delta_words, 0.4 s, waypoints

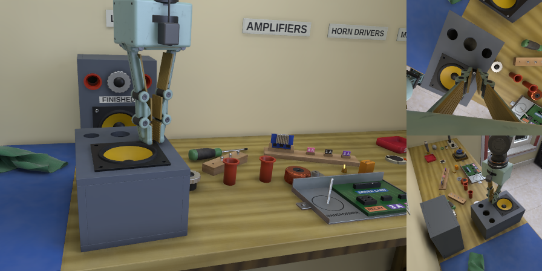R -90 210 659, 0 100 0, 77 0 64, 14. Camera 369, 2 31 95, 100 -5 0

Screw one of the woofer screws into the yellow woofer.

R right 0 ccw 38
